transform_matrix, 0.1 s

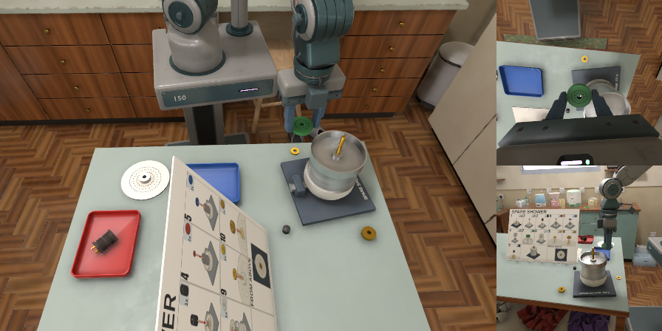R 461 181 163, 1 0 -100, -2 100 0, 47. Base. Camera 892 -24 627, -59 13 -80, 20 98 1
matrix: -1.000 -0.023 0.008 0.461 -0.023 1.000 0.003 0.181 -0.008 0.003 -1.000 0.163; gripper: 0.047
base: 0.000 0.000 0.000

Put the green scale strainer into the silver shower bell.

matrix: -1.000 -0.025 0.010 0.489 -0.025 1.000 0.005 0.209 -0.010 0.005 -1.000 0.197; gripper: 0.042
